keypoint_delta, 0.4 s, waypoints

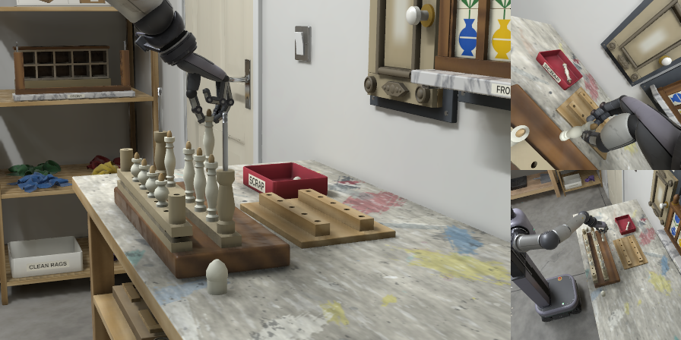R -81 179 1360, 0 100 0, 94 0 34, 12, tips 12 27 104, 20 51 105, 6 52 105, -8 31 55. Base. Camera 364, 0 20 98, 100 0 0

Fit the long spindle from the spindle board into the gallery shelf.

R449514481510500504488500496t501513496i499493498m499494498r500500500 B500500500
